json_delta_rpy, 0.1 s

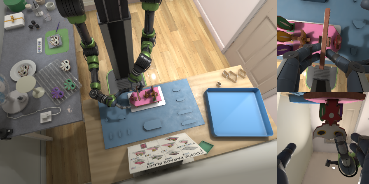R 511 -29 156, 9 99 7, -99 10 -11, 113, tips 0 -66 145, 12 64 146, -12 64 147. L 468 43 166, 37 3 -93, 2 -100 -2, 6, tips 0 12 145, 12 -11 147, -12 -11 146. Base. Camera 904 -37 1172, -38 8 -92, 23 97 -1

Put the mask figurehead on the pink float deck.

{"right": {"position": {"x": 5.5, "y": -12.2, "z": -0.5}, "rotation": {"roll": -0.2, "pitch": 0.2, "yaw": -4.2}}, "left": {"grip": 0.00}}
